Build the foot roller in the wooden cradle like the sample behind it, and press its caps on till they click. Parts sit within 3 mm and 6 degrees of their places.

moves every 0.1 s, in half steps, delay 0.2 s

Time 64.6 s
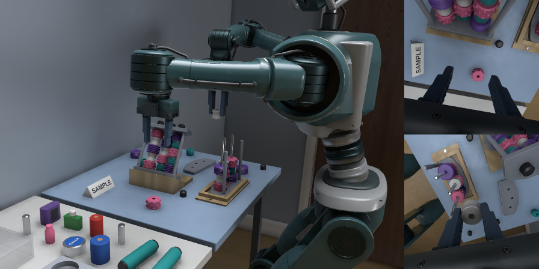C516 R515573549500600500416500554029e539514619 L470590527501600500590500457057e478529453

R484520478 L498514520
R495506493499496501500 L502504507
R499500499 L501500501
hold
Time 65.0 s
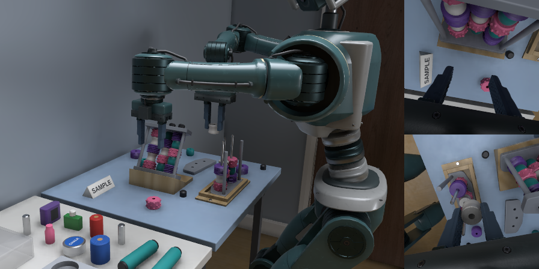C516 R512581537501600500410501543029e531518610 L467595534501600500590499457057e477531461

hold
hold
R520502486
R541506472
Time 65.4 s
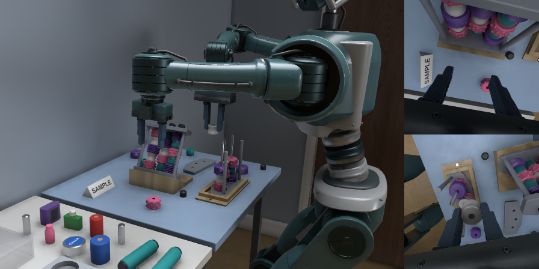C516 R512581537500600500409500542029e531518610 L467595535500600500590500457057e477531461

R538506472
R524506481
R514510491
R505514497
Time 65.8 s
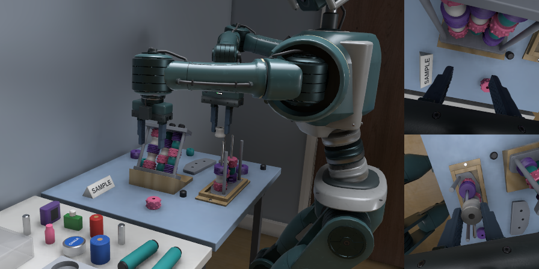C516 R518582533499600500409500543029e529518607 L467595534500600501590500457057e477531461

R500518500
R497524500
R499538501
R500554500
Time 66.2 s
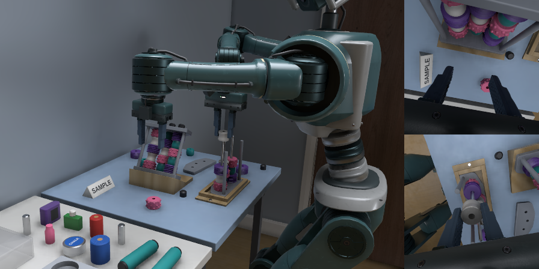C516 R519585532500600500409500542029e528520606 L467595535500600500590500457057e477531461

R500562500
R499560499
R500550500
R501536499500500500510
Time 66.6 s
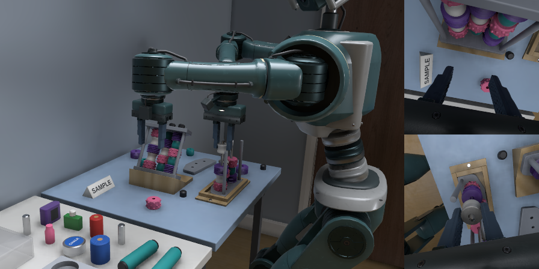C516 R519595532500600500409500542029e527525605 L467595535500600500590500457057e477531461

R500518500
hold
R500500500
R500500500
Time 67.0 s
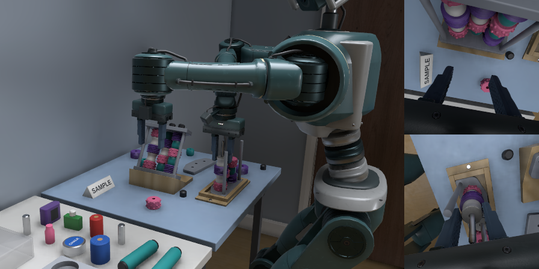C516 R519603532500600500409500542038e527530604 L467595535500600500590500457057e477531461

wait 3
R500470500 L500468500
R501440501e505460507 L500432497
R507420507e511448515 L502406491
R514418515e517450523 L508400485
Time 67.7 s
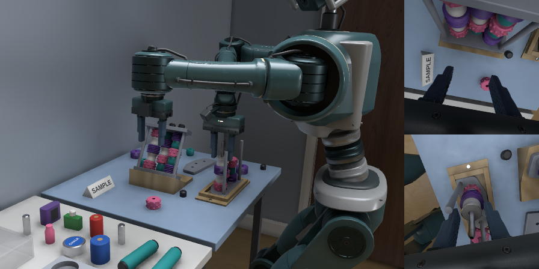C516 R519599532500600500409500542039e527529604 L467590535500600501590500457057e477530461

R527432539 L523400477
R538452563500500500503 L539406473
R539474580 L564422473
R534490589 L581440478
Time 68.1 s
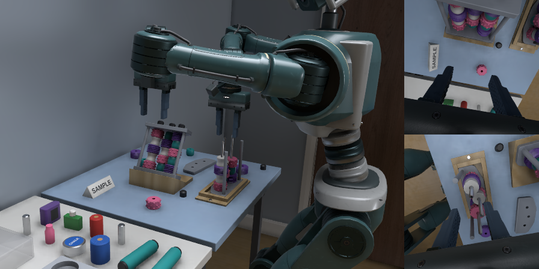C516 R523583538500600500409500543039e531519610 L470569531500600501590500456057e478520457

R528502592 L594468487
R520508592 L605490499e503480508
R510514594 L606512513e502480528
R502518595 L604526525499498499500e497492548
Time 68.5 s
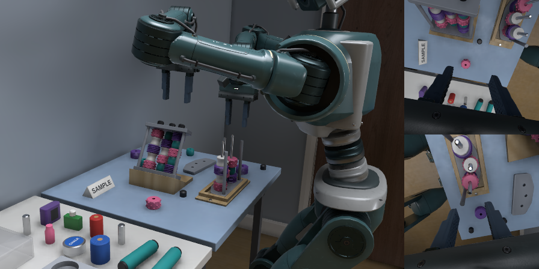C516 R531581556500600499409500542042e546518627 L488558527500600501590500456057e480514453

R493522593 L596540534e497502567
R483526592503500500503 L588548543
R476528588 L580554549
R470530585 L574558555
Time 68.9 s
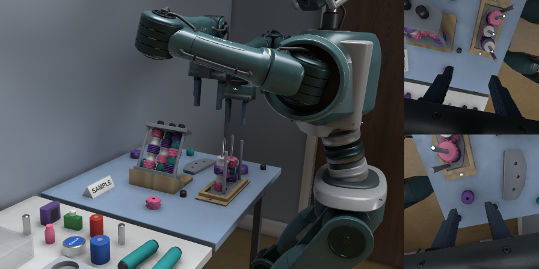C516 R531585576500600499409500542042e566522640 L509564533500600500590500457057e480511462

R463530582500500500500e542510513 L565562560
R457534579e527508508 L558566564
R449534573e506510502 L551568566
R445536569 L547570568503502500500
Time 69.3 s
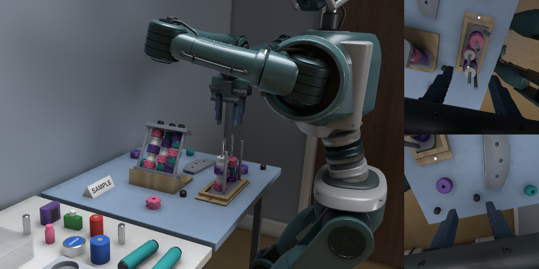C516 R524592594500600500409500542045e578526644 L525576545500600500590500457057e481515481

R440538565 L540572570
R439542561 L534574573
R434544554 L527574575
R432548547 L522578572
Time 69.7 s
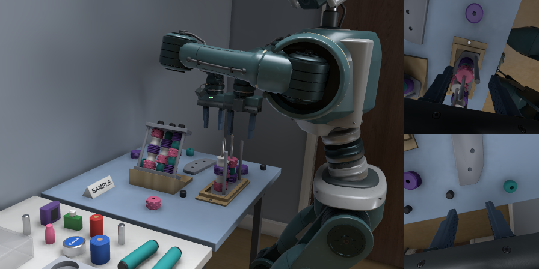C516 R512600610501600500409501542045e578529644 L535592560500600500590500457057e487523500

R432554538499502501500 L514582569
R437558529 L510582565
R456558514 L503574548
R476550500e472514486 L498560530
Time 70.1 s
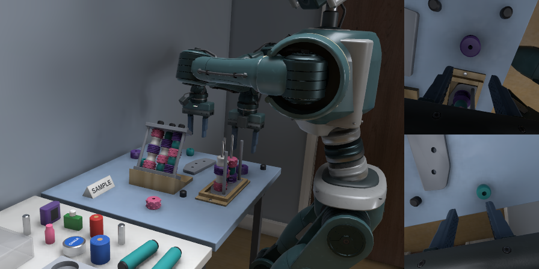C516 R499611620501600499410501543045e568534641 L540609575501600500590499457057e497533514

R491530495e481506491 L494534513
Re494502498
hold
L500500500
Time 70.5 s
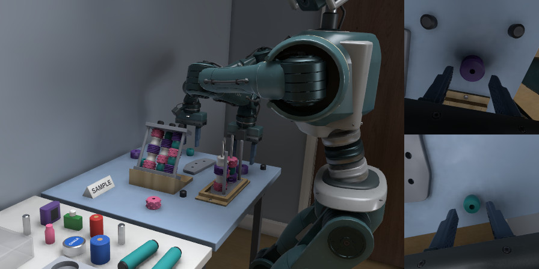C516 R494620621500600500410501543045e562538638 L540619580501600500590499457057e503542519

R499502499 L499502501
R500520500 L500518503e503518497
R501538501 L503534503e508538499
R501538501 L503534503e508532499
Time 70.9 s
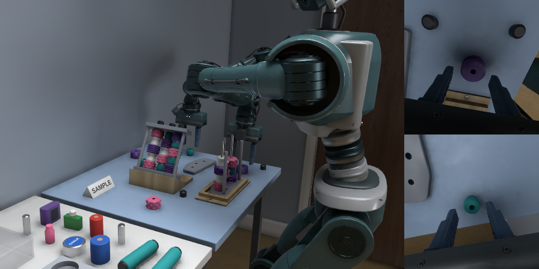C516 R494621620500600500410500543045e561538638 L540621580500600500590500457057e503543518

R500526500 L500522500501500501500e504520498
R500512500 L501510499
hold
R500500500
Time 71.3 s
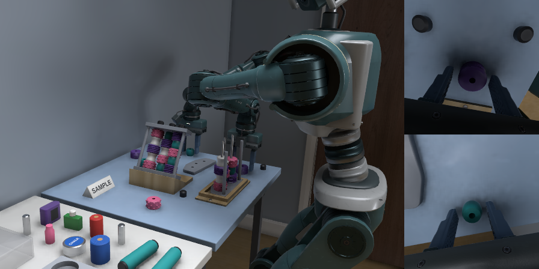C516 R494627621500600500410500543045e561541637 L540626580500600500590500457057e504548518

R500500500500500500471 L500500500500500500470
hold
hold
hold
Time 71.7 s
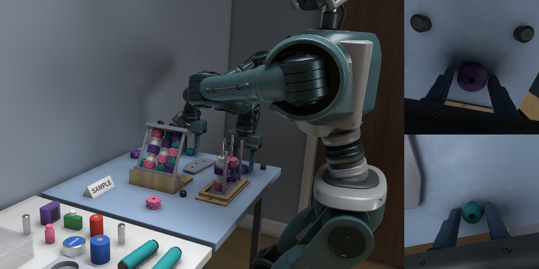C516 R494627621500600500410500543029e560541637 L540626580500600501590500457045e504548518

hold
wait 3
R500468500 L500466500
R500432500 L498432496
R500406500 L487410481
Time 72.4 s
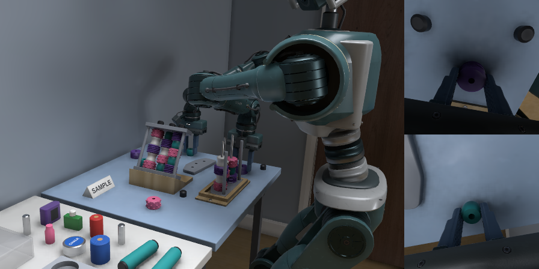C516 R494627621500600500410500543028e561540638 L540626580500600500590500457040e504547518

R503400500 L475406465
R510396498 L462410453
R522396496 L454420443
R530398487 L445430435
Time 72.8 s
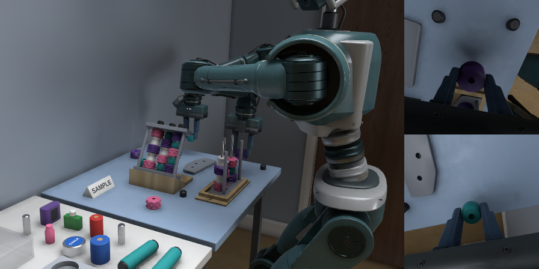C516 R494610621500600500410500543028e564534640 L537609577500600501590501457040e498538514

R535404475 L436438433497500500500
R540414461 L431448431
R543424445501498499500e519466503 L428456428
R542436431e507466498 L423464427499500499500
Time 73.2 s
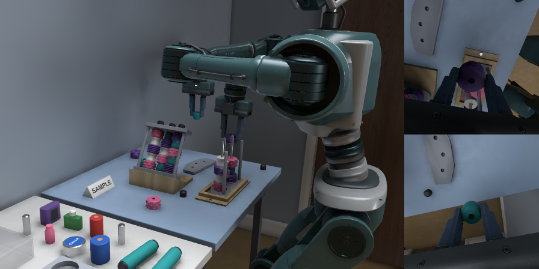C516 R500588618500600500410500543028e571526642 L525593564500600501590501457040e487529500

R542446419 L420472427
R540462410 L418480430
R537474404 L416488432
R532486400 L412498433
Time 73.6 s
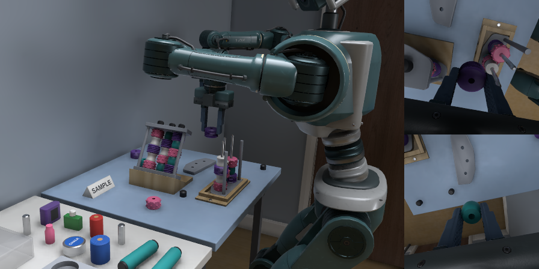C516 R509574603500600500409499542028e573519642 L509585548500600501590500457040e479524479

R531494399 L408508438
R529506398e443480468 L406526452
R523516398 L412540467
R518528401 L431546490
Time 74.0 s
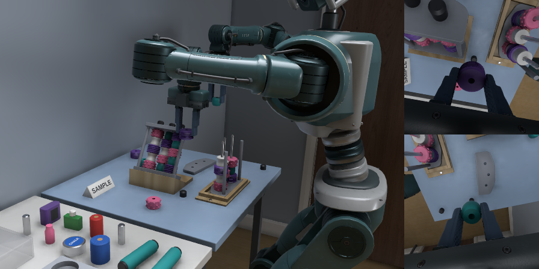C516 R516570582500600500409500542028e565515639 L490584534500600501590500457040e477525460

R515538407 L455542508
R511544427 L478526513
R503542452
R500526476
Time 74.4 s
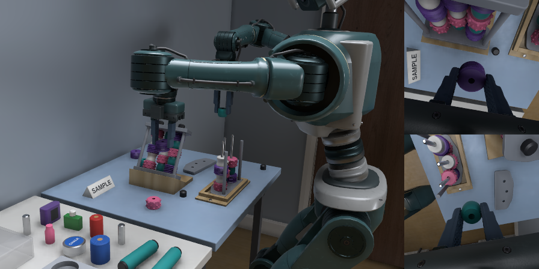C516 R520576559500600500409500542028e547514627 L474594531500600500590500457040e477530457

hold
L500500500
hold
R501500499
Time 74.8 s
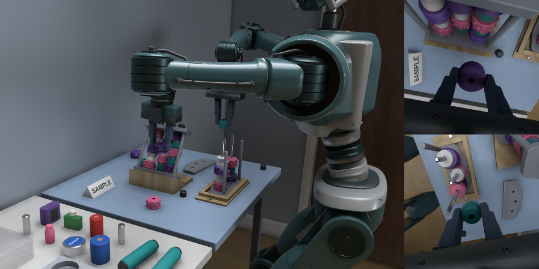C516 R520581554500600500409500542028e544516625 L474595531500600501590500457040e477530457

R519502485
R537504474
R537506474
R524506481
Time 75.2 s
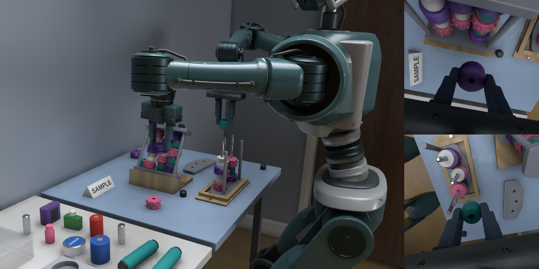C516 R522581553500600500409500543028e544516624 L474595532500600501590500457040e477530457

R512510492
R504514498e497500495
R500518500
R499522499
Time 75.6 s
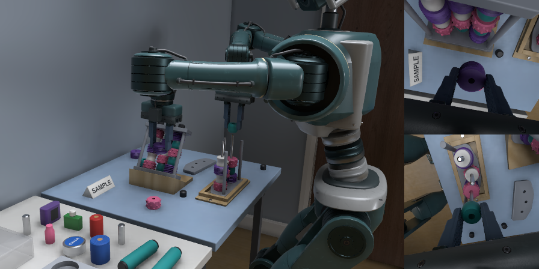C516 R527583549500600500409500542028e541516622 L474595531500600501590500457040e477530457

R500538500
R500554500
R500562500
R499560499
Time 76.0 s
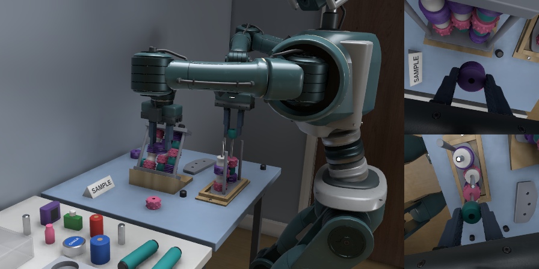C516 R527588549500600500409500542028e540519622 L474595532500600501590500457040e477530457

R500550500
R500536500500502500511
R499520499
hold
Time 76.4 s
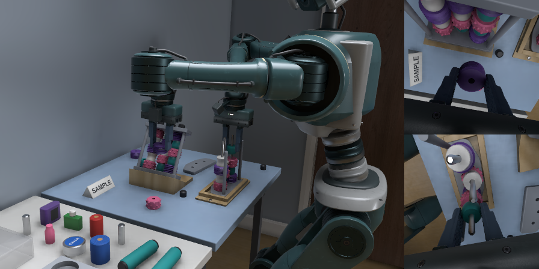C516 R527601549500600500409500542028e538526621 L474595532500600501590500457040e477530457

hold
hold
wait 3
R501466501 L501482499
R501432501 L501464499
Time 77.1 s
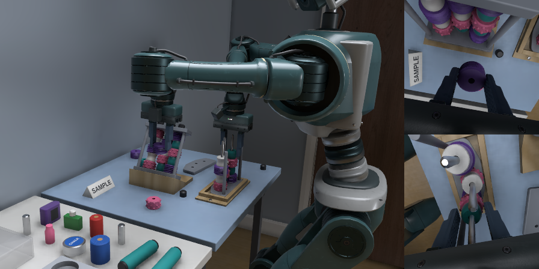C516 R527603549500600500410500543039e538528620 L474595531500600501590500457040e477530457

R502408507499498501500e522440517 L502450494
R500404518496496502500 L505446488
R482424545495496503500 L509444484
R460454569495498503503 L513446482
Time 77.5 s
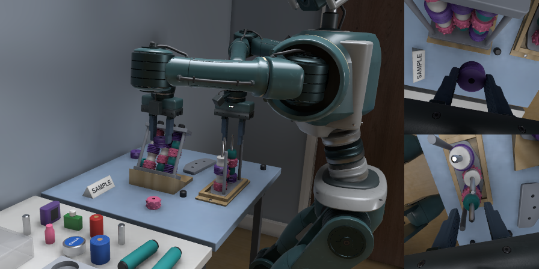C516 R527591549500600499410500543039e540520622 L474588531500600501590500457040e477527456

R443484580493498502500 L521452479
R433506579493496502500 L533460478499500499500
R425524573493496502500 L541470483
R421534566495496503500e516526515 L549482493
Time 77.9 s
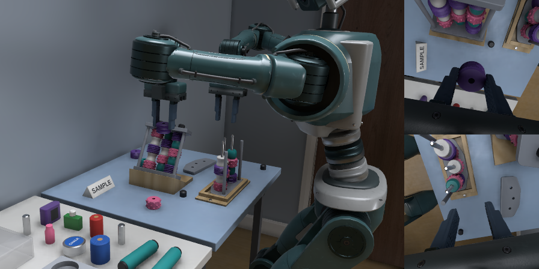C516 R518580564497600494408500540042e556519634 L478576526500600501590501457040e479521451

R416542559495496503500e502520504 L554492505
R415544553493496505503 L558500513
R414548546492496503500 L554506521e498490530
R412552539492496503500 L550508528
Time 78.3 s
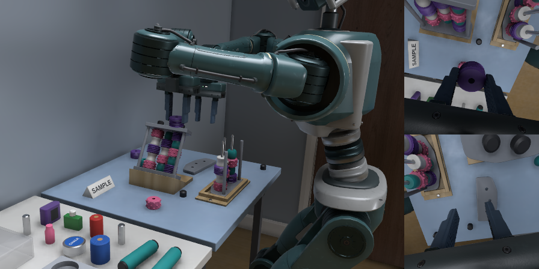C516 R502588578496599489407501538042e557524636 L489572526500600500590500457040e479519452

R410556533493496505500 L547512531
R408556526493496505500 L545514534
R409558518493496505500 L545514537
R409560510493496505500 L542514540500498500500
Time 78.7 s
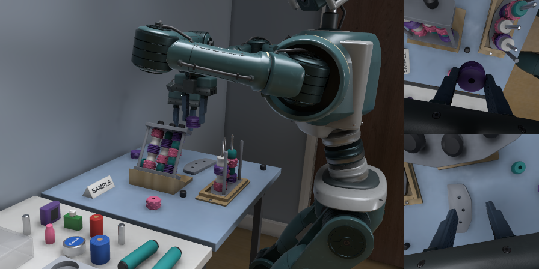C516 R486597587495599484406501535045e552530633 L498574531500600500590500457040e478518459

R411564501493496505500 L539516540
R413564493495496503500 L535518539
R430558483495498503500 L528518532
R452544476495498503500 L517514526
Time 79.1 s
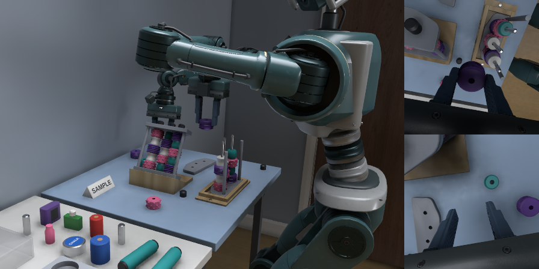C516 R464612590493597478405500532045e537542618 L509577540500600500590500457040e479519473

R475524480 L511508515
hold
hold
R500500500
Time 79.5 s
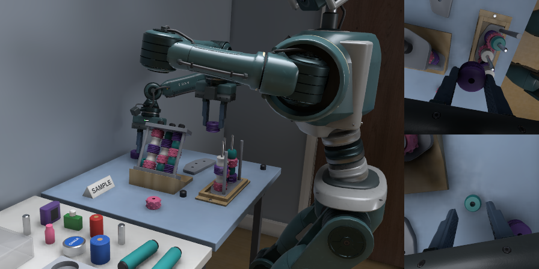C516 R456620587493597475405500530045e532547610 L512580545500600500591500458040e479520478

R500504500 L503500500
R498522496 L524502494
R497538492 L546506487
R499538492 L543506487
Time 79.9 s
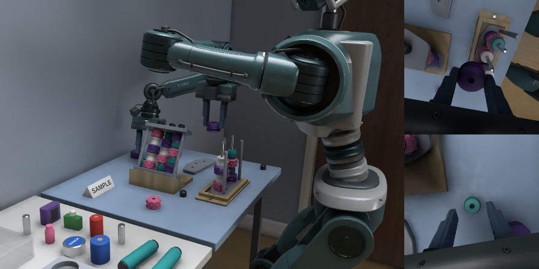C516 R455620587492597475405500530045e532548609 L513580545500600500591500458040e480520478

R498524493500500500470 L529506491
R498512496 L514510496
R499504499 L504514498
L500516500
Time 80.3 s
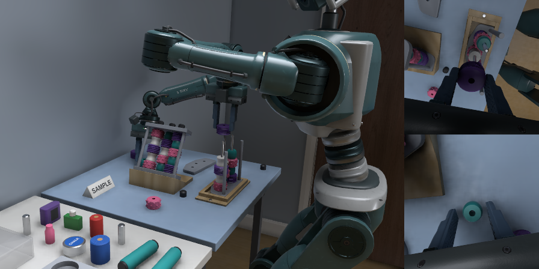C516 R455627586492597475405500530043e531551606 L520581543500600500591500457040e480521480

L500522500
L500538500
L500554500503500500500
L500560500
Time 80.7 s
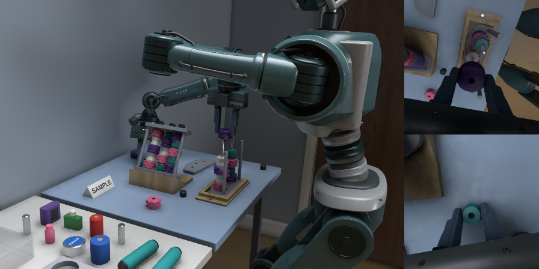C516 R455627586492597475405500530028e531551606 L521586542500600500591500458040e480524480

L500558500
L500548500e502520507
L500536500500500500511
L500520500
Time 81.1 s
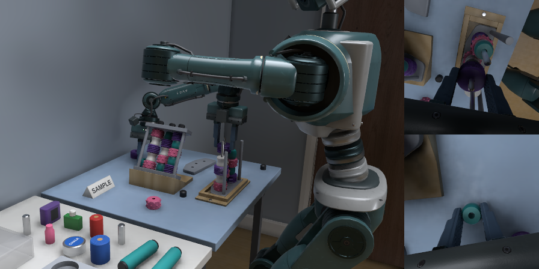C516 R455627586492597475405500530028e531551606 L521597542500600501591500458040e480529481

hold
hold
hold
hold
